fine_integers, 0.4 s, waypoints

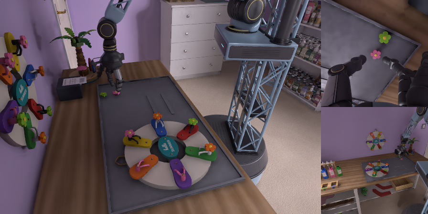R 699 239 69, 0 1 -100, 64 -77 -1, 44, tips 0 -35 176, 30 125 157, 0 32 178, -30 122 159. Camera 417 1153 579, 4 -82 -57, -100 -6 1
69916,23881,6902,-29480,-10697,-3,4438,0,-3525,17566,3034,12489,15653,0,3244,17787,-3034,12239,15910

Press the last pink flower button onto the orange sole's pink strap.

70064,23611,6382,-29490,-10697,-52,4459,0,-3498,17556,3034,12420,15638,0,3256,17782,-3034,12485,15679
